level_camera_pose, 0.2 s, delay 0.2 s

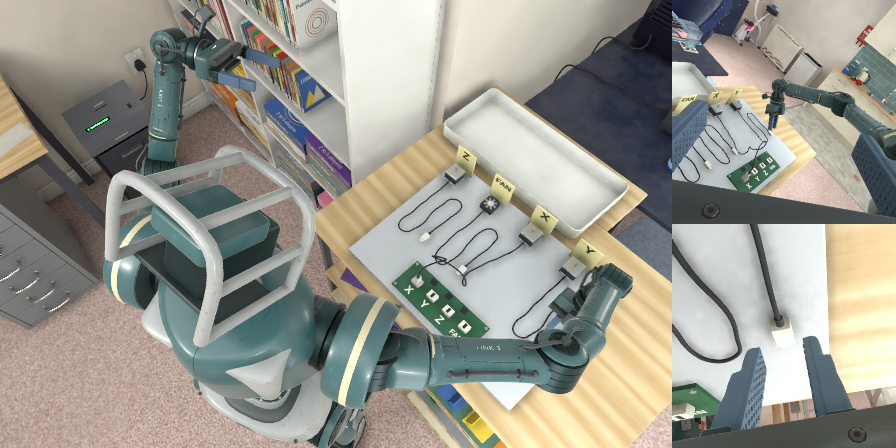R 419 1178 328, -36 88 -31, 66 1 -75, 30. L -206 715 754, 93 12 -34, -27 -37 -89, 110. Base. Camera 1236, -7 87 48, 100 8 0
R605794332464588469566501425030 L448679439593512466473463411110 B500500500

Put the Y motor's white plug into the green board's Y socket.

R604801331457583464566501424030 L449679439
